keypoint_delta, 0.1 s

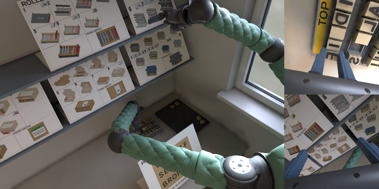R 57 498 981, -61 51 60, 79 46 41, 110. L -125 1407 1203, 0 100 0, 55 0 -84, 25. Base. Camera 1442, -3 67 74, 100 5 0

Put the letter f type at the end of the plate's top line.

R500500500 L500501500506500490494500508 B500500500
